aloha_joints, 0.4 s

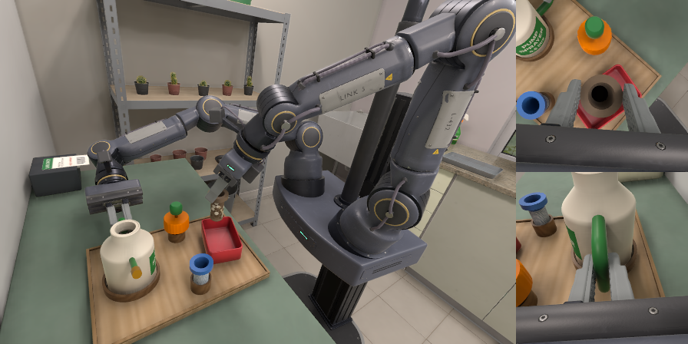R joints 7 77 22 38 26 79 75, 642 14 78, -15 91 -37, 99 17 0, 13. L joints -61 20 -45 112 13 36 143, 447 50 179, 34 -33 -88, -69 -72 0, 44. Torso joints 506. Base. Camera 587 490 471, -41 -79 -46, -91 40 13
[-1.068, 0.342, -0.789, 1.949, 0.219, 0.623, 2.503, 0.40, 0.118, 1.337, 0.385, 0.658, 0.457, 1.379, 1.312, 0.12, 0.506, 0.000, 0.000, 0.000]

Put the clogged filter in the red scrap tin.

[-0.924, 0.414, -0.656, 2.098, 0.354, 0.398, 2.357, 0.36, 0.117, 1.337, 0.384, 0.656, 0.455, 1.380, 1.314, 0.06, 0.506, 0.000, 0.000, 0.000]
